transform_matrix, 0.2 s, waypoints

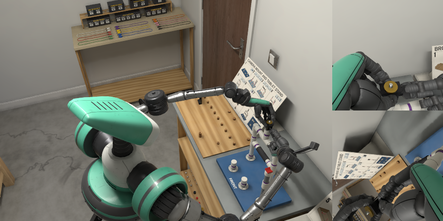R 605 -260 344, 42 90 12, 43 -8 -90, 0, tips 15 40 123, 24 53 125, 6 55 124, -10 42 56, -21 41 51. L 622 -221 359, -14 -63 -76, -93 34 -11, 15, tips 14 -32 124, 17 -62 125, 4 -62 126, -12 -56 122, -28 -57 109. Base. Camera -278 -688 1298, 45 60 -66, 76 -65 -7
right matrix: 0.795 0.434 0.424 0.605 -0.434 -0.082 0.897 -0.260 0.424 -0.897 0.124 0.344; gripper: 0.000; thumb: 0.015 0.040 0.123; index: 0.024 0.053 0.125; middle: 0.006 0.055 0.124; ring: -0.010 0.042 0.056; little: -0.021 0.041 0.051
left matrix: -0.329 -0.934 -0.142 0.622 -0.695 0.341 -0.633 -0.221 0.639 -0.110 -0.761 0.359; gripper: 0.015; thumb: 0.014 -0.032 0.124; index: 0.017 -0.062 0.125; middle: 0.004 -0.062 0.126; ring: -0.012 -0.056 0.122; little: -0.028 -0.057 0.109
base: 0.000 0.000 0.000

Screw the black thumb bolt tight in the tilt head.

right matrix: 0.704 -0.473 0.530 0.605 -0.366 0.398 0.841 -0.257 -0.609 -0.786 0.107 0.344; thumb: 0.016 0.054 0.118; index: 0.022 0.044 0.122; middle: 0.005 0.047 0.121; ring: -0.010 0.044 0.055
left matrix: -0.325 -0.936 -0.138 0.623 -0.697 0.335 -0.634 -0.221 0.640 -0.110 -0.761 0.356; gripper: 0.001; thumb: 0.018 -0.068 0.107; index: 0.020 -0.039 0.116; middle: 0.005 -0.050 0.119; little: -0.028 -0.058 0.109
